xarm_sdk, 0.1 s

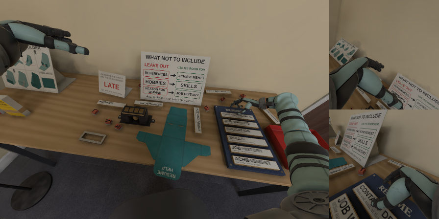R 497 -529 859, -5 64 -77, 100 8 0, 30, tips 13 10 105, 13 69 105, 5 37 62. L 440 117 1257, 54 -76 -37, -82 -57 -4, 81, tips 13 10 103, 18 -89 104, 3 -89 105. Base. Camera 153 -18 1343, 64 -15 -75, -19 -98 3
right.set_servo_cartesian([497.2, -529.0, 858.9, -179.9, -39.9, 94.6])
right.set_gripper_position(318)
right.move_thumb(12.7, 10.0, 104.6)
right.move_index(12.5, 68.8, 105.0)
right.move_middle(5.1, 36.6, 62.5)
left.set_servo_cartesian([439.9, 116.8, 1256.8, -174.3, -68.4, -60.7])
left.set_gripper_position(850)
left.move_thumb(12.7, 10.3, 103.3)
left.move_index(17.8, -89.0, 104.3)
left.move_middle(3.4, -89.5, 105.3)
base.move(0.0, 0.0, 0.0)

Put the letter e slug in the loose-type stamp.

right.set_servo_cartesian([498.2, -531.9, 873.7, -179.8, -40.0, 90.5])
right.set_gripper_position(321)
right.move_thumb(12.8, 10.4, 104.6)
right.move_index(12.5, 69.0, 105.0)
right.move_middle(5.1, 36.7, 62.0)
left.set_servo_cartesian([439.8, 117.1, 1256.8, -174.4, -68.6, -60.6])
base.move(0.0, 0.1, 0.0)
